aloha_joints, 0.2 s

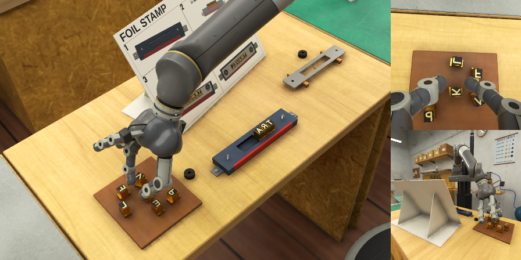R joints -45 67 12 66 12 30 21, 488 683 77, 1 51 -86, 100 4 3, 25, tips 0 -26 176, 30 125 157, 0 23 178, -30 124 157. Torso joints 911. Camera -110 920 882, 58 -38 -72, -60 -79 -7
[-0.790, 1.163, 0.210, 1.149, 0.211, 0.520, 0.375, 0.17, 0.000, -0.026, 0.176, 0.030, 0.125, 0.157, 0.000, 0.023, 0.178, -0.030, 0.124, 0.157, 0.911]

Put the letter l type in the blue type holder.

[-0.911, 1.260, 0.082, 0.905, 0.133, 0.713, 0.451, 0.16, 0.000, -0.026, 0.176, 0.030, 0.124, 0.157, 0.000, 0.023, 0.178, -0.030, 0.125, 0.157, 0.911]
